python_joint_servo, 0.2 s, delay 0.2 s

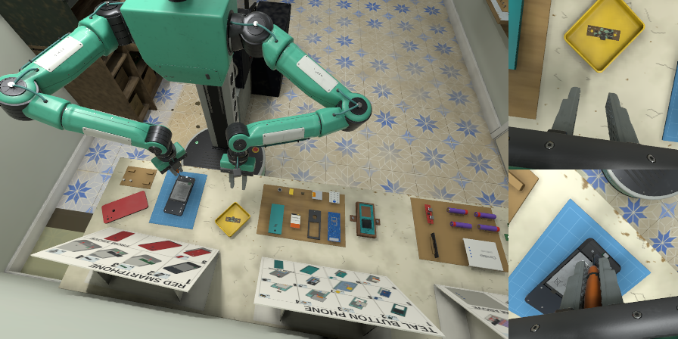R joints 94 17 -113 112 -94 68 -138, 451 -6 890, -1 0 -100, -79 61 1, 15. L joints 62 59 -77 130 -126 84 70, 489 241 918, 33 0 -94, -1 -100 0, 31. Torso joints 658. Base. Camera 868 373 1751, -47 -9 -88, -15 99 -2
right.servo_j([1.645, 0.300, -1.975, 1.953, -1.644, 1.189, -2.406])
right.gripper.move(0.015)
left.servo_j([1.083, 1.025, -1.341, 2.277, -2.207, 1.465, 1.224])
left.gripper.move(0.031)
torso.move(0.658)
base.move(0.000, 0.000, 0.000)

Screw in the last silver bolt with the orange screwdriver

right.servo_j([1.648, 0.309, -1.978, 1.959, -1.645, 1.185, -2.646])
right.gripper.move(0.000)
left.servo_j([1.082, 1.026, -1.341, 2.276, -2.208, 1.464, 1.224])
